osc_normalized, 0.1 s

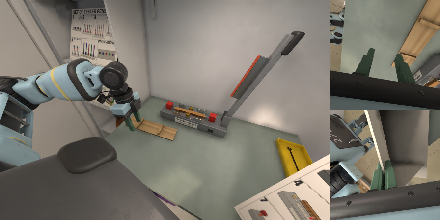R 353 -311 300, -41 28 -87, 72 -49 -50, 3. L 361 347 145, 6 -14 -99, 94 34 1, 43. Base. Head 37 39. Camera 173 52 484, 62 46 -63, 60 -80 0

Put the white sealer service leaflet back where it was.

[0.000, 0.000, 0.000, 0.000, 0.000, 0.000, 0.99, 0.000, 0.000, 0.000, 0.000, 0.000, 0.000, 0.22, -0.002, 0.002, 0.077, 0.000, 0.000]
